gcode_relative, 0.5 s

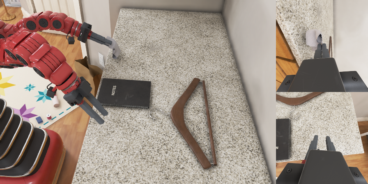R 691 -300 126, 58 -10 -81, -17 -99 0, 24. L 633 163 87, 92 -6 -38, 38 -3 93, 2. Camera 840 -814 757, -5 71 -70, 100 8 1

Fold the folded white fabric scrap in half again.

T1 G91 G1 X0.3 Y0.2 Z-0.1
T2 G91 G1 X64.3 Y-15.9 Z-0.1 A0.2 B5.2 C-4.8 S0.0
